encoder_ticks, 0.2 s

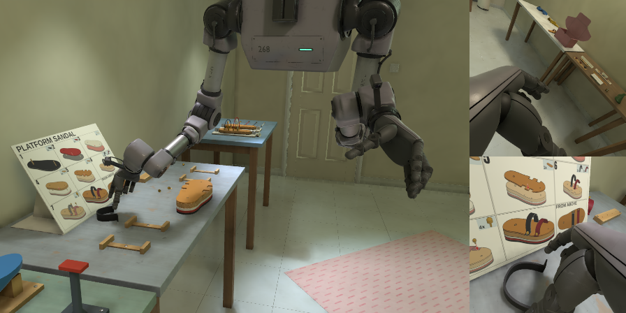R joints -20 19 91 -18 -87 145, 245 -517 58, 25 -19 -95, -66 -75 -2, 60, tips 15 -5 125, 25 97 126, 5 43 75, -11 40 66, -27 38 60. L joints -22 -7 139 -25 -58 101, 407 310 352, 84 -29 -45, -22 -95 20, 96, tips 15 12 123, 26 -105 124, 5 -106 125, -16 -106 122, -40 -102 103. Torso joints 626. Base. Camera 1069 356 526, -86 -44 -26, -46 89 3
1824,2263,3085,1841,1059,3700,60,15,-5,125,25,97,126,5,43,75,-11,40,66,-27,38,60,1794,1971,3630,1765,1391,3199,96,15,12,123,26,-105,124,5,-106,125,-16,-106,122,-40,-102,103,626,0,0,2048

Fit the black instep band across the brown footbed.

1845,2254,3034,1831,1090,3703,60,15,-5,125,25,97,126,5,43,75,-11,40,67,-27,38,60,1795,1972,3630,1766,1391,3199,96,15,12,123,26,-105,124,5,-106,125,-16,-106,122,-40,-102,103,626,0,0,2048
